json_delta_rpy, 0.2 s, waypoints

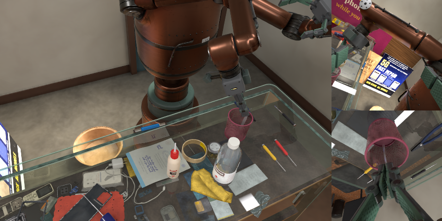R 645 -43 137, 22 38 -90, -87 50 0, 2. L 519 175 376, -7 -100 -7, -95 4 32, 138. Camera 1122 -583 814, -62 31 -72, 42 91 3

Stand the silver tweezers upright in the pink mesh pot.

{"right": {"position": {"x": 0.0, "y": -0.2, "z": -27.4}, "rotation": {"roll": 0.0, "pitch": 0.6, "yaw": -0.4}, "grip": 0.00}, "left": {"position": {"x": -0.5, "y": -0.2, "z": 0.6}}}
